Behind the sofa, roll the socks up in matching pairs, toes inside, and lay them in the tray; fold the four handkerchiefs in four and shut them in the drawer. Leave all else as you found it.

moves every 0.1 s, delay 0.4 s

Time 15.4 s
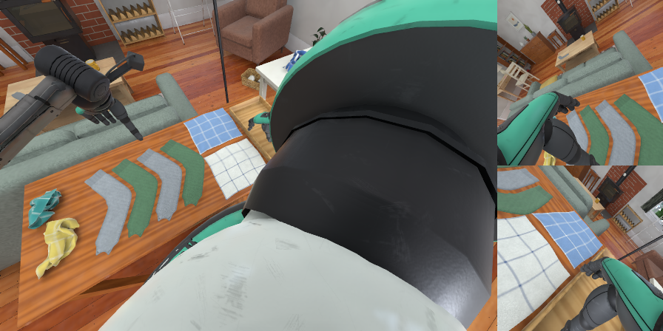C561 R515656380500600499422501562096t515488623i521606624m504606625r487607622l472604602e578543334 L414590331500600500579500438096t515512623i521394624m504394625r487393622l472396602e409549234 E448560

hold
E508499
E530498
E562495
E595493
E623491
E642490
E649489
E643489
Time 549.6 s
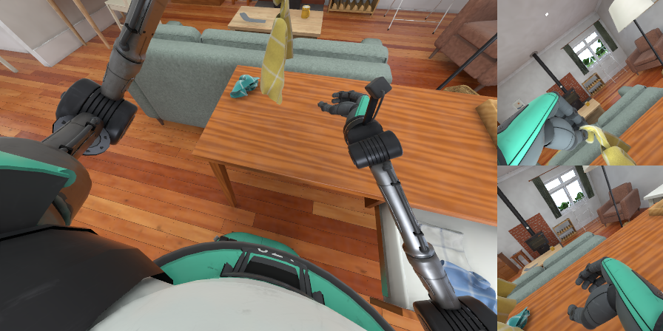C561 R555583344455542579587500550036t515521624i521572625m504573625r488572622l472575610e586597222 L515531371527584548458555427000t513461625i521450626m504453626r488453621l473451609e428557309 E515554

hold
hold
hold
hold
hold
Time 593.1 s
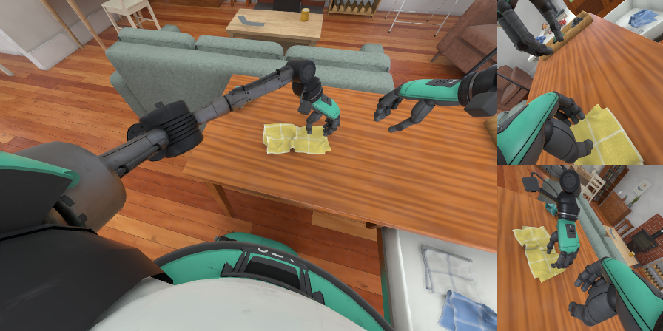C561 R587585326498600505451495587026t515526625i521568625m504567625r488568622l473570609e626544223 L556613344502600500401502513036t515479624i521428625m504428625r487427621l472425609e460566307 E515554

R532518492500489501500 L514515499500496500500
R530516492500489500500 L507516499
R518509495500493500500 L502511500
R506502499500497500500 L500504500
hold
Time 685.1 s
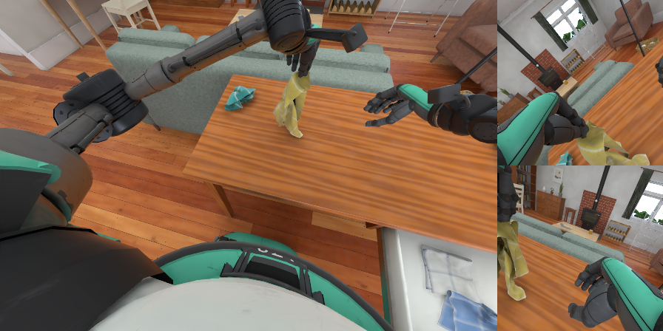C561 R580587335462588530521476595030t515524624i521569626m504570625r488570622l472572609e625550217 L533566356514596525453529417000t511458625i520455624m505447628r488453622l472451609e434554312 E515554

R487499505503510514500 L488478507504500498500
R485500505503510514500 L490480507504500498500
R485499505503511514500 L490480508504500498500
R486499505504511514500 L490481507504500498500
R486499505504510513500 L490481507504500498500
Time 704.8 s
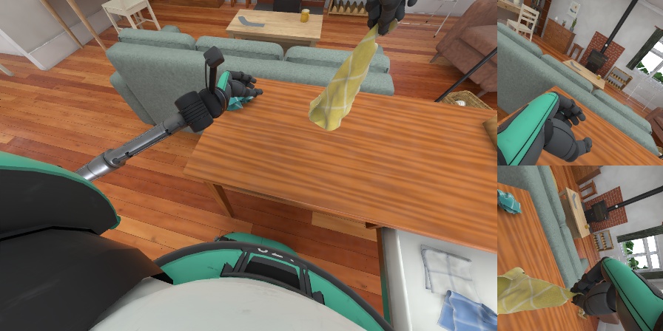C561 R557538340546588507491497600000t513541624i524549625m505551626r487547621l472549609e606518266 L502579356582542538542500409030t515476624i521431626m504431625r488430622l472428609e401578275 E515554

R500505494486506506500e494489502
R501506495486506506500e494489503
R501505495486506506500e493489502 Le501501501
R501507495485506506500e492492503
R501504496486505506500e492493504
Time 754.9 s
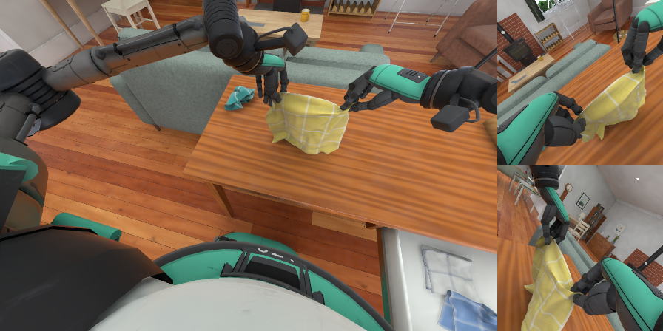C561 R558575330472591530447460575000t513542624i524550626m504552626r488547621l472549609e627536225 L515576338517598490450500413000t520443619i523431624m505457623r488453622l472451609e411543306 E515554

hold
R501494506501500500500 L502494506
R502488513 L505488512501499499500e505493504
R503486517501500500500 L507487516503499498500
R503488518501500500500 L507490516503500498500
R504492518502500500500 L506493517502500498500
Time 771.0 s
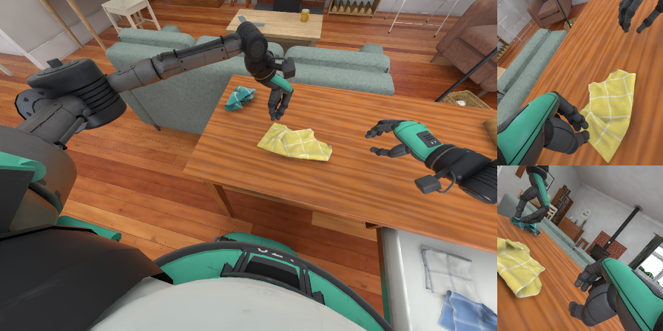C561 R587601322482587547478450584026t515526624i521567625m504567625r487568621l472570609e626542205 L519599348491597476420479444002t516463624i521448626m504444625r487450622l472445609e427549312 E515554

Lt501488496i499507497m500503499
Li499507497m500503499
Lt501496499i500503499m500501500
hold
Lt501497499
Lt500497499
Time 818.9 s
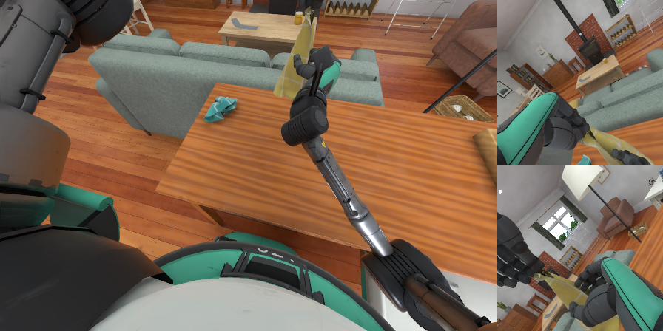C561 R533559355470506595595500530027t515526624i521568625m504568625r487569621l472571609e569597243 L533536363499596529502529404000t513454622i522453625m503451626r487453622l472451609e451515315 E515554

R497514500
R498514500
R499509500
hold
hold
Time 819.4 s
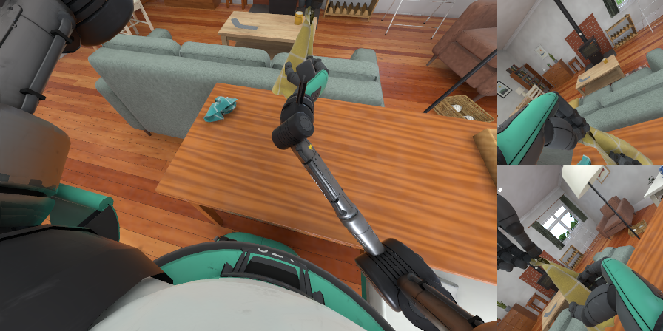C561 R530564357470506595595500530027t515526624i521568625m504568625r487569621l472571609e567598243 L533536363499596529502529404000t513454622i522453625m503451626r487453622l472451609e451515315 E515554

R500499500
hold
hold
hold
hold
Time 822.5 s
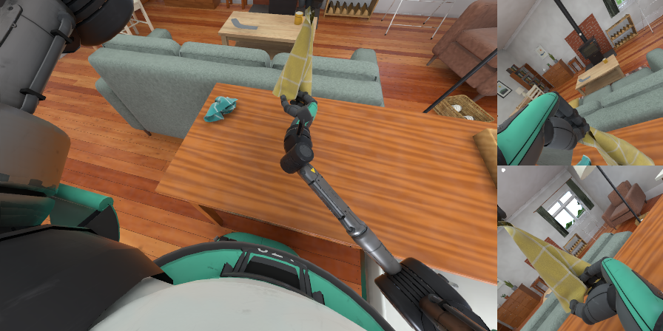C561 R528586355458510590591500542016t515530624i521561625m504561625r487562622l472564609e575599234 L533536363499596529502529404000t513454622i522453625m503451626r487453622l472451609e451515315 E515554

Rt500504501i500494500m500495500r500495500l500495500
Rt500504500i500494499m500495499r500495500l500495500
Rt500505500i500494499m500494500r500495500l500495500
Rt500506500r500495500l500495500
Rt500507500
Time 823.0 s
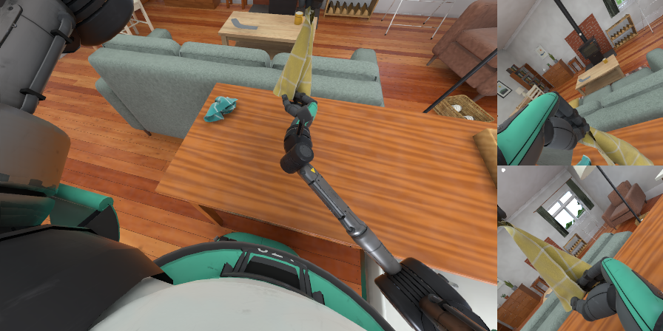C561 R528586355458510590591500542003t515535624i521553626m504554626r487554622l472556609e575599234 L533536363499596529502529404000t513454622i522453625m503451626r487453622l472451609e451515315 E515554

Rt500507498i499496499m500497499
Rt501515495i499491497m500496498
Rt502522492i498487495m500494497
Rt502524491m501494497
Ri498486494
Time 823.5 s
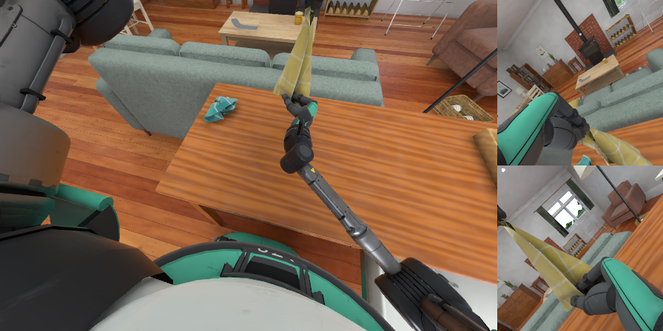C561 R528586355458510590591500542000t515537626i521550626m504548626r487547622l472549609e575599234 L533536363499596529502529404000t513454622i522453625m503451626r487453622l472451609e451515315 E515554

hold
hold
hold
hold
hold
hold
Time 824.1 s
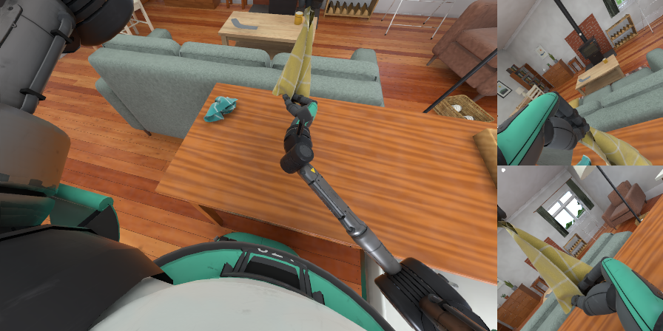C561 R528586355458510590591500542000t514538625i517551625m505547626r487547622l472549609e575599234 L533536363499596529502529404000t513454622i522453625m503451626r487453622l472451609e451515315 E515554

hold
hold
hold
hold
hold
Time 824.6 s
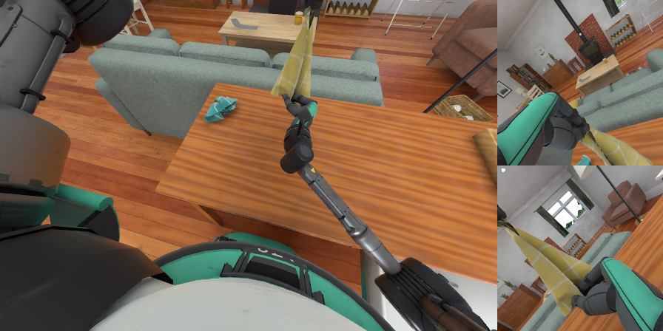C561 R528586355458510590591500542000t514538625i517550625m505547626r487547622l472549609e575599234 L533536363499596529502529404000t513454622i522453625m503451626r487453622l472451609e451515315 E515554

hold
hold
hold
hold
hold
hold
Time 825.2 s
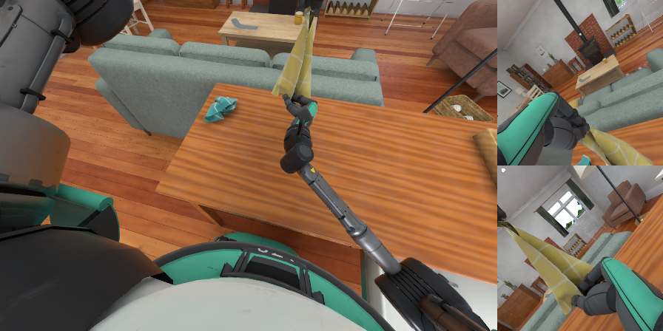C561 R528586355458510590591500542000t514538625i517550625m505547626r487547622l472549609e575599234 L533536363499596529502529404000t513454622i522453625m503451626r487453622l472451609e451515315 E515554

hold
R501500499499499500500 L499500500
R505499496497496497500 L494500498499502500500
R509497492495492493500 L490500496499504500500
R511495490494490491500 L487500495499504500500
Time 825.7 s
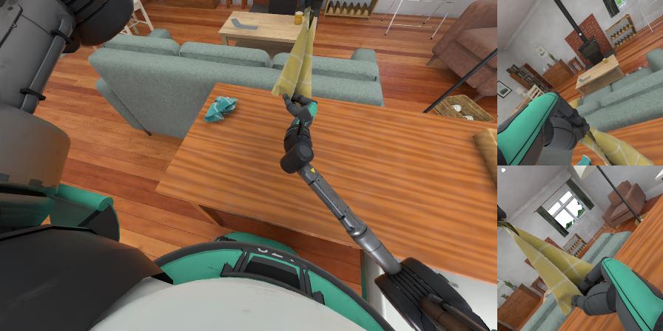C561 R528586355458510590591500542000t514538625i517550625m505547626r487547622l472549609e575599234 L533536363499596529502529404000t513454622i522453625m503451626r487453622l472451609e451515315 E515554

R510495490494490491500 L487501495498504500500
R510495491493490491500 L487501495498504501500
R510495491493490491500 L487501495498504501500
R510495491493490491500 L488501495499504500500
R510495491493490491500 L488502495499504500500
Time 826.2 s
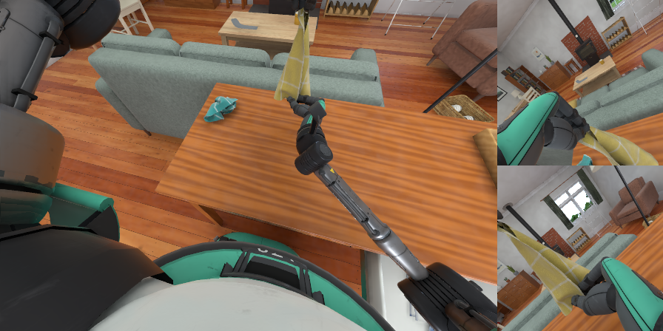C561 R531585351450521584585495552000t514538625i517551625m505547626r487547622l472549609e583596233 L529536362500596528498528404000t513454622i522453625m503451626r487453622l472451609e446516315 E515554

R510494492493490491500 L488502495498504500500
R509493492493490491500 L488502495498504501500
R509493492494489491500 L489503494499504501500
R509492492494489491500 L489504494499504500500
R509491492493490491500 L488505494498504500500
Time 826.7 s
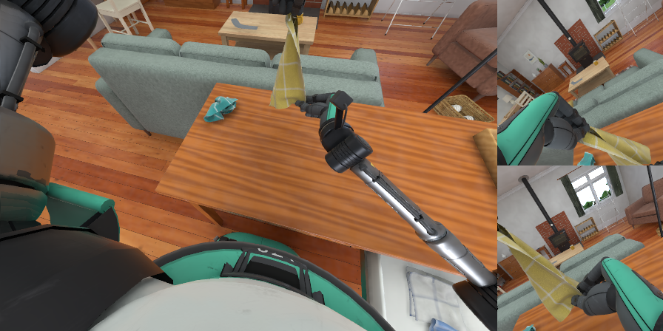C561 R536584346441540570573489568000t514538625i517551625m505547626r487547622l472549609e600586232 L523537359502597526490526404000t513454622i522453625m503451626r487453622l472451609e437518315 E515554

R508490493493490491500 L488505494498504500500
R508491493493490492500e518470503 L489505494498504500500
R508490493493490492500e515471503 L490505494499504500500e484501495
R507490493494490490500e512475503 L490506493499505501500
R506490493495491489500 L490506493499505501500
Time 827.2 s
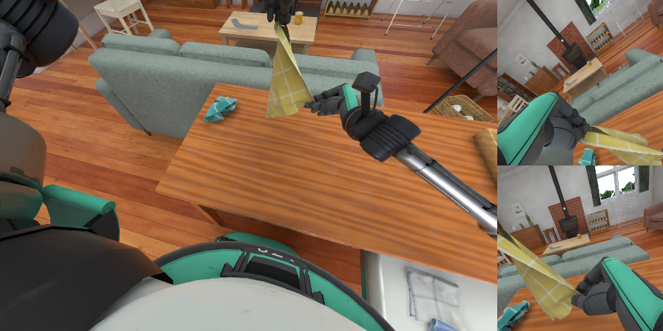C561 R540581342437556554558487580000t514538625i517550625m505547626r487547622l472549609e612572233 L517539356503597523484523404000t513454622i522453625m503451626r487453622l472451609e429520314 E515554

R505490493497492489500 L491507493498504500500
R505489493498492488500 L491507493498504500500
R505489493499491487500 L491507493498504500500
R504489493499492487500 L491507493499504500500
R503489493499492488500 L491508492499504501500
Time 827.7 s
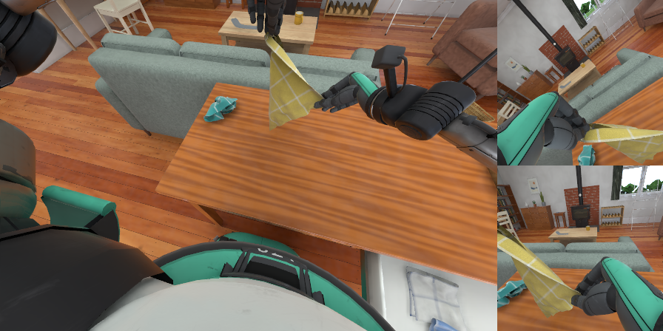C561 R544576337441573535539488591000t514538625i517550625m505547626r487547622l472549609e620559234 L511543352504598521475521406000t513454622i522453625m503450626r487453622l472451609e421521311 E515554

R503489494498492488500 L492509492499504501500
R503489494498492488500 L493509492498504500500
R502488494499492487500 L494508492498504500500
R500488494499492487500 L494508492499504501500
R500488494499492488500 L495509492499505501500
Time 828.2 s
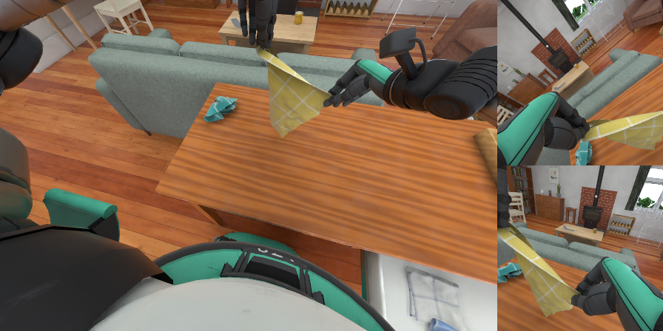C561 R547571333455586525521483596000t515538625i517550625m505547626r487547622l472549609e622552236 L507547348505598518468519407000t513454622i522453625m503450626r487453622l472451609e414524308 E515554

R500488494499492488500 L495509491499505500500
R500488494499492487500e499488509 L495509491498504500500
R499488494499492487500 L495509491498504501500
R499488495499492488500 L496509491499504501500
R498488495499492488500 L496510491499504500500
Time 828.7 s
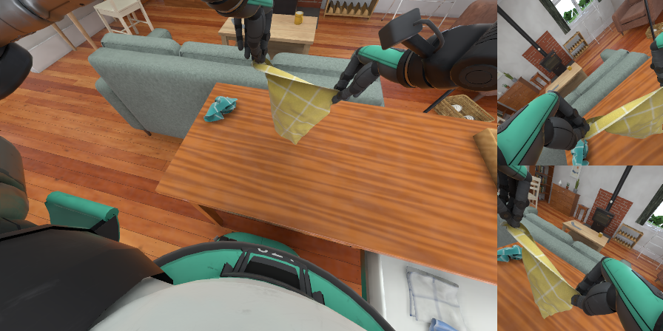C561 R548565330473595518503482598000t515538625i517550625m505547626r487547622l472549609e622547240 L504552344506599515460516410000t513454622i522453625m503450626r487453622l472451609e408527306 E515554

R498488495499492488500 L497510492498504500500
R498493496499495493500 L498506495
L499502498
hold
R501499500500500500500
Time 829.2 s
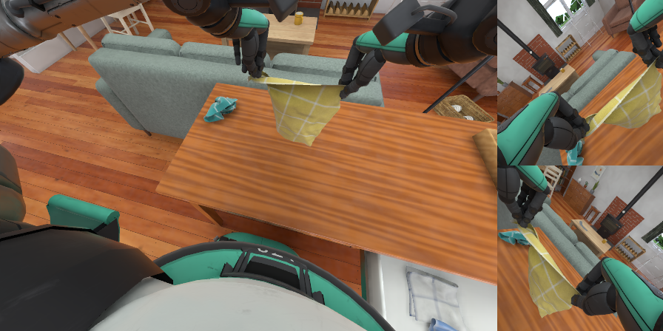C561 R548559327493599514484485598000t515538625i517551625m505547626r487547622l472549609e620543245 L502557339507599512454514413000t513454622i522453625m502449627r487453622l472451609e404529303 E515554

hold
hold
hold
hold
hold
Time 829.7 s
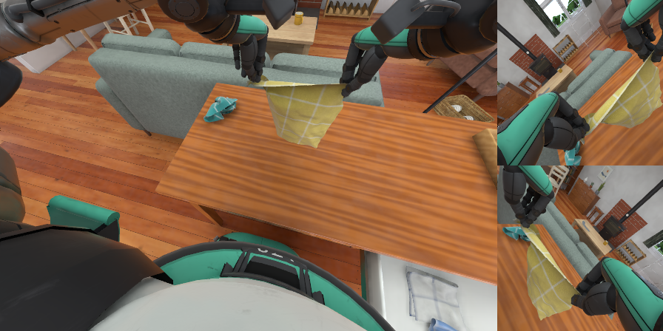C561 R548558326497599514481486597000t515538625i517551625m505547626r487547622l472549609e620541247 L502558338507599511452513413000t513454622i522453625m502449627r487453622l472451609e403530302 E515554

hold
hold
hold
hold
hold
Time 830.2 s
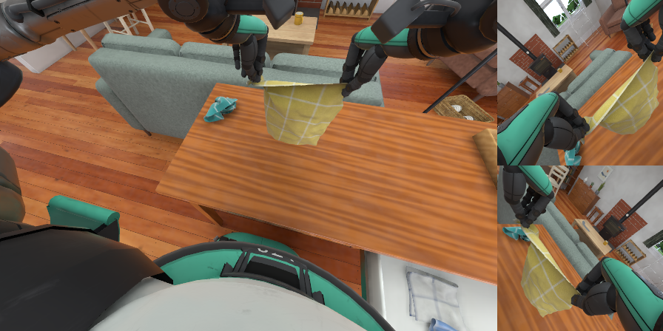C561 R548558326497599514481486597000t515538625i517551625m505547626r487547622l472549609e620541247 L502558338507599511452513413000t513454622i522453625m502449627r487453622l472451609e403530302 E515554

hold
hold
hold
hold
hold
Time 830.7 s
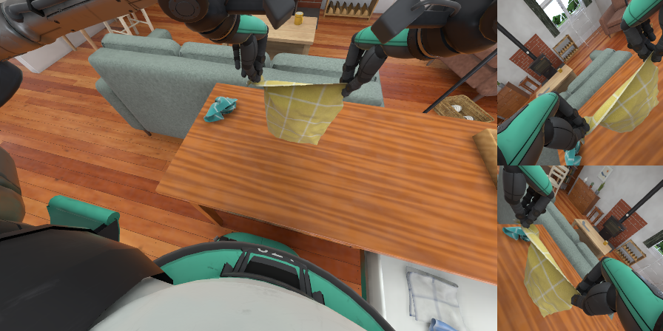C561 R548558326497599514481486597000t515538625i517551625m505547626r487547622l472549609e620541247 L502558338507599511452513413000t513454622i522453625m502449627r487453622l472451609e403530302 E515554

hold
hold
hold
hold
hold
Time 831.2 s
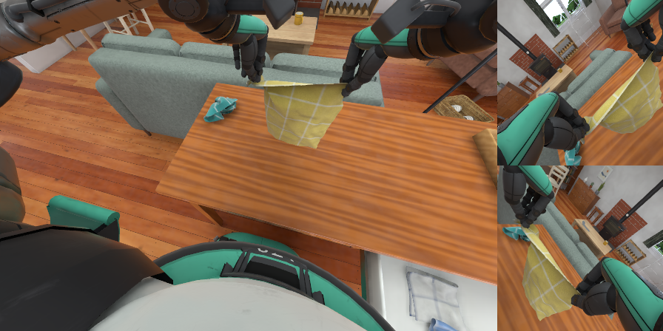C561 R548558326497599514481486597000t515538625i517551625m505547626r487547622l472549609e620541247 L502558338507599511452513413000t513454622i522453625m502449627r487453622l472451609e403530302 E515554

hold
hold
hold
hold
hold
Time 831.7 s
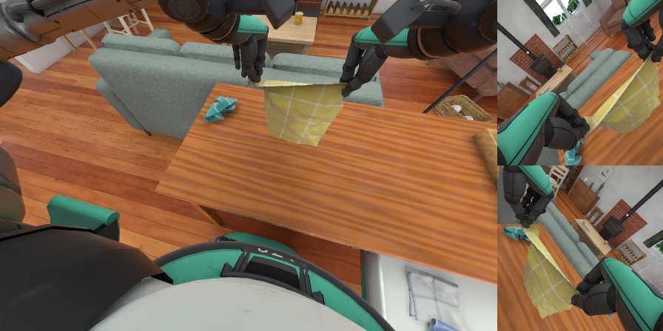C561 R548558326497599514481486597000t515538625i517551625m505547626r487547622l472549609e620541247 L502558338507599511452513413000t513454622i522453625m502449627r487453622l472451609e403530302 E515554

hold
hold
hold
hold
R500499501500499502500 L500500502499496498500
R501499503499499504500 L501499503498492496500
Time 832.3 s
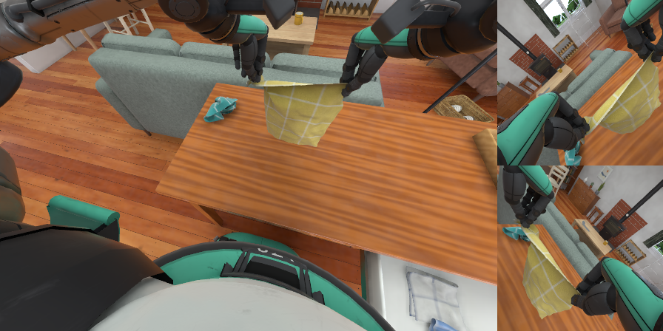C561 R548558326497599514481486597000t515538625i517551625m505547626r487547622l472549609e620541247 L502558338507599511452513413000t513454622i522453625m502449627r487453622l472451609e403530302 E515554

R501500503499499504500 L502499503498490495500
R501500503499498504500 L502499503498489496500
R501499503499498505500 L501500502497490496500
R501499503500499505500 L501499502497490495500
R501500503500499504500 L501499502498490495500e503498502
R501499503499499504500 L501499503498490495500
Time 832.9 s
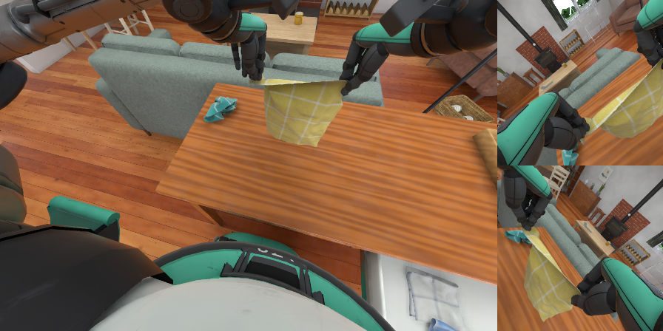C561 R548558327492599512480486597000t515538625i517551625m505547626r487547622l472549609e620542246 L503558339511599510463513408000t513454622i522453624m502449627r487453622l472451609e404530303 E515554

R501499503499499504500 L501500503498489495500
R501500502499499504500 L500500502499489495500
R501500502499499504500 L500500502499489496500
R501500502499499504500 L500500502499490496500
R501500503500499504500 L500500502499490495500
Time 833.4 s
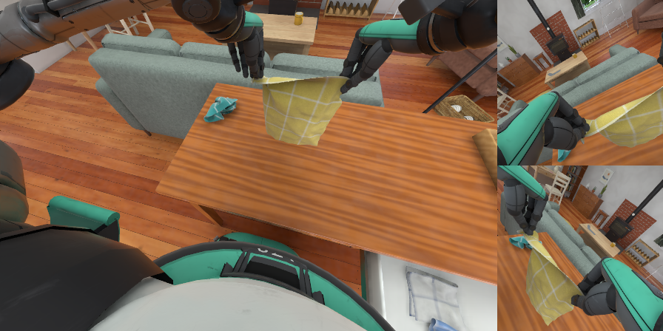C561 R548558329484598510479486597000t515538625i517551625m505547626r487547622l472549609e621543245 L504558341519598508482511402000t513454622i522453624m502449627r487453622l472451609e406530304 E515554

R501500503500499504500 L500500502500489495500
R502499502499499504500 L500500501499489495500
R502499502499499504500 L500500501499490495500
R501500502499499504500 L500499502499490496500
R501500502499499503500 L500500502499490496500
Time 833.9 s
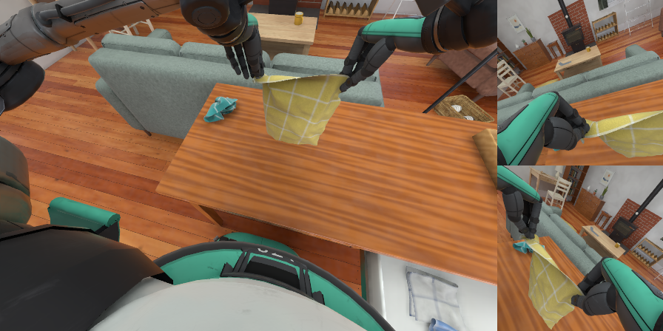C561 R548558330477597509478486597000t515538625i517551625m505547626r487547622l472549609e621544244 L504558342526596510503510401000t513454622i522453624m502449627r487453622l472451609e408531305 E515554

R501499501500499502500 L500500501500494497500e502497501
hold
hold
hold
hold
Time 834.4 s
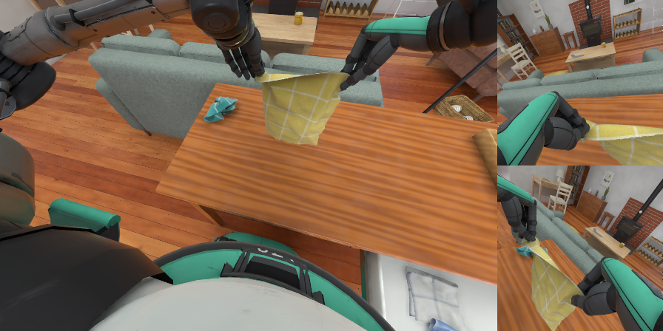C561 R549558331471595507477486596000t515538625i517551625m505547626r487547622l472549609e621544243 L504558343531594514522507403000t513454622i522453624m502449627r487453622l472451609e411532307 E515554

hold
R500500500
L500499500500499500500
hold
L500500500500500500500
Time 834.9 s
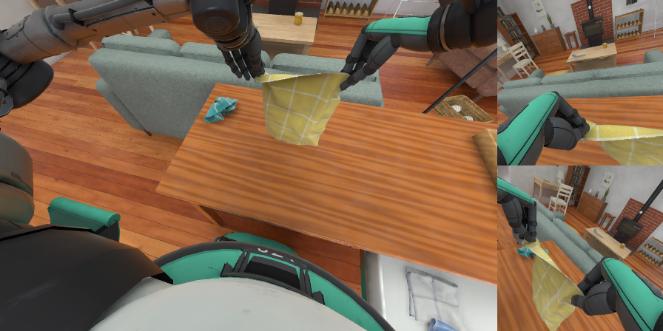C561 R549558331470595507477486596000t515538625i517551625m505547626r487547622l472549609e621545243 L504558343532594515522508403000t513454622i522453624m502449627r487453622l472451609e410531307 E515554

hold
hold
L500499499
hold
hold
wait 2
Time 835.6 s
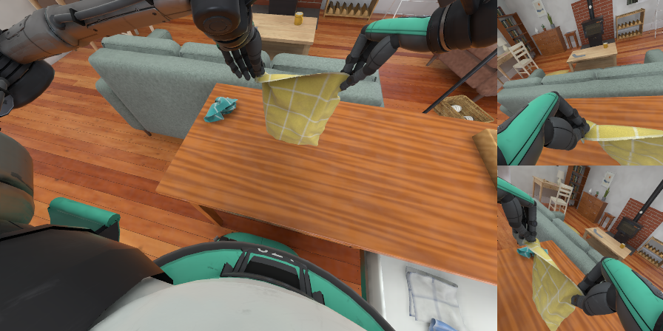C561 R549558331470595507477486596000t515538625i517551625m505547626r487547622l472549609e621545243 L504558343532594515523508403000t513454622i522453624m502449627r487453622l472451609e411531307 E515554

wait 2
L500500500499500500500
R500501501499500499500 L500501502495501501500
R500502502499500498500 L501502504491502502500
R500502503499500498500 L501502504490503503500
R500502503499500498500 L501502504490504504500
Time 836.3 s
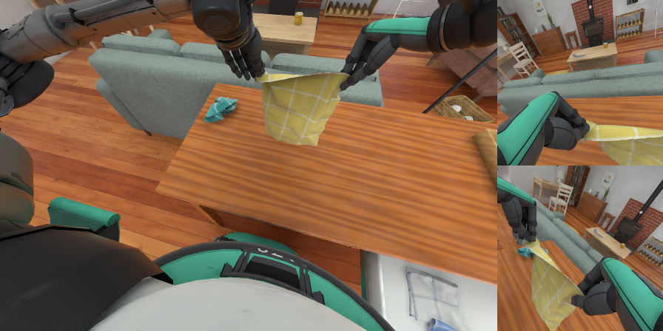C561 R549558331470595507477486596000t515538625i517551625m505547626r487547622l472549609e621545243 L504558343532594515523508403000t513454622i522453624m502449627r487453622l472451609e411531307 E515554

R500502503499500498500 L500501504489503503500
R501502502499501498500 L501501504489503503500
R501502502499501498500 L501502504489503503500
R500502502499500498500 L501502503489503503500
R500502502498500498500 L500502503489503503500
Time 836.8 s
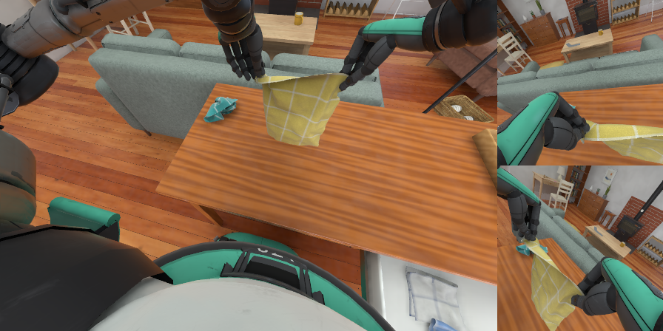C561 R549559332473596505477488597000t515538625i517551625m505547626r487547622l472549609e620545244 L505559344528596500519495402000t513454622i522453624m502449627r487453622l472451609e413531308 E515554

R500501501498500498500 L500502503490503503500
R500501501499500498500 L501502502490503504500
R500501500499500498500 L501502502490503504500
R500502500 L501502502490504504500
R499501500499500499500 L501502501490504504500
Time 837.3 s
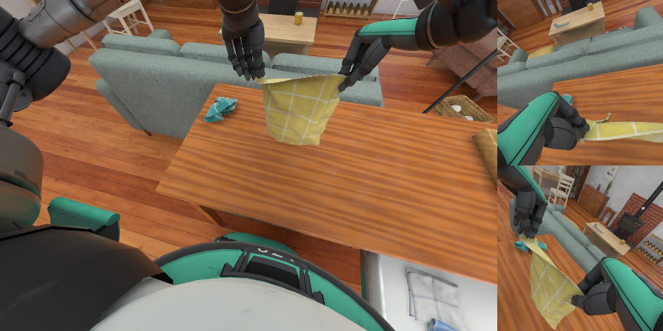C561 R549561333476597503477491597000t515538625i517551625m505547626r487547622l472549609e619545247 L505560345522595479514475404000t513454622i522453624m502449627r487453622l472451609e417531310 E515554

R499501500498500499500 L501502501490504504500
R499501500498500499500 L501502501490504504500
R500502500498500498500 L501502502490504504500
L501502502490504505500e515495504
R500501500499500499500 L501502501490504505500e513491503
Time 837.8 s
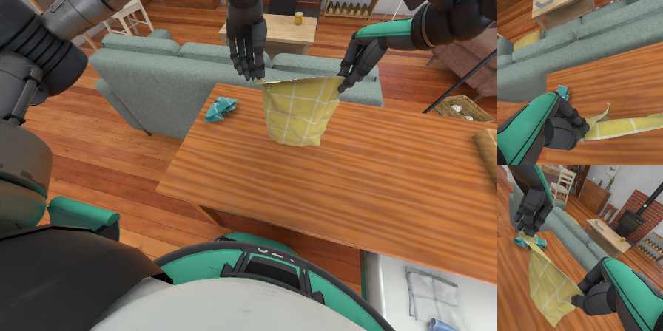C561 R549562334479598501477494597000t515538625i517551625m505547626r487547622l472549609e619544248 L505562345514591460510458410000t513454622i522453624m502449627r487453622l472451609e423531313 E515554

R500501500499500499500 L501501501490504504500e514488503
R500501500498500499500 L501501501490504504500e514488502
R499500500498500499500 L501501501491504504500e515489502
R499500500499500499500
L500500500498501501500
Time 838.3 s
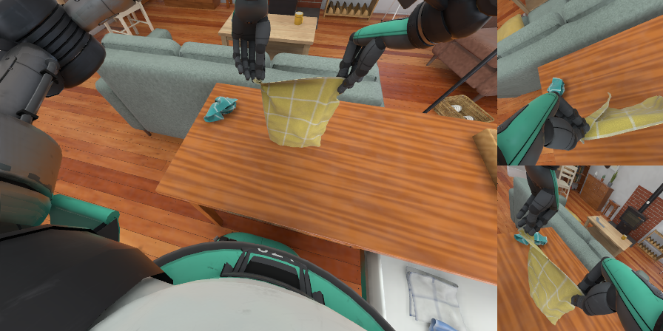C561 R549562334482598498477498597000t515538625i517551625m505547626r487547622l472549609e618544250 L505562345503582443508443419000t513454622i522453624m502449627r487453622l472451609e431528315 E515554

hold
hold
R500500499
hold
hold
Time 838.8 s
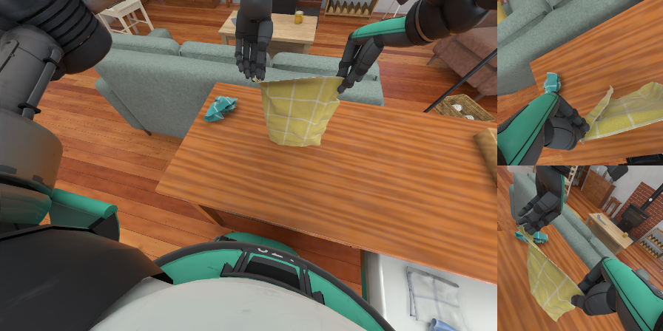C561 R549562334483598496477500597000t515538625i517551625m505547626r487547622l472549609e617543251 L505562345496574433507433426000t513454622i522453624m502449627r487453622l472451609e436524316 E515554

hold
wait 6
R488500499e497497505 L488500499e486492497
R476500498501500500500 L476500498501499500500e475491494
R471500498 L471500498502499499500e471496493
R474501497501500500500 L474501497502499499500e474500493
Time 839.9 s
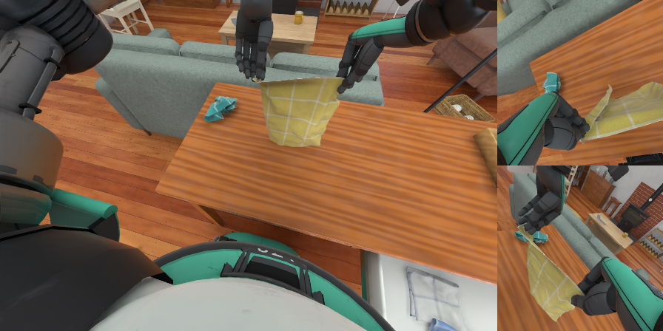C561 R549562333483598496477500597000t515538625i517551625m505547626r487547622l472549609e617544251 L505562345496574433507433426000t513454622i522453624m502449627r487453622l472451609e437524316 E515554

R478501497 L478502497502500499500
R482502497501500500500 L482502497502500500500
R485502497 L485502497
R488502497501500501500 L488502497501499500500
R491502497 L490503497502499499500
